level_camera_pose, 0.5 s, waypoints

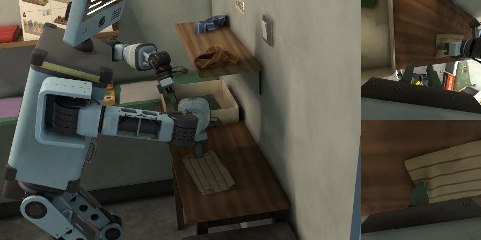R -2 979 1628, 1 100 0, 26 0 -97, 0. L -81 855 1810, 28 85 -45, -5 -46 -89, 31. Base. Camera 994, -3 45 89, 100 8 0
R499745657501600500526500403000 L480714702528585455495454411031 B500500500

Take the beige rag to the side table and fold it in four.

R500741656501600500525500403001
